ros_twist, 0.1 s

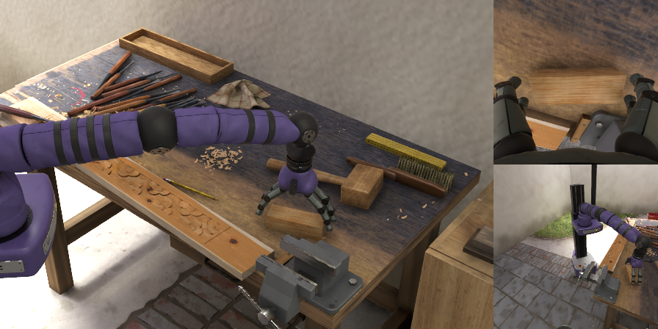R 742 77 38, 0 0 -100, 91 -41 0, 126, tips 18 -87 138, 18 87 139, -18 87 139, -18 -87 138. Camera 485 -1340 1204, 8 81 -58, 100 -9 1

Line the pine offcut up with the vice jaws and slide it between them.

twist: {linear: {x: 0.003, y: -0.010, z: -0.019}, angular: {x: 0.00, y: 0.00, z: 0.00}}
gripper: {position: 0.126}
thumb: {thumb_x: 0.000, thumb_y: 0.019, thumb_z: 0.011}
index: {index_x: 0.000, index_y: -0.032, index_z: 0.015}
middle: {middle_x: 0.000, middle_y: -0.032, middle_z: 0.015}
ring: {ring_x: 0.000, ring_y: 0.032, ring_z: 0.015}
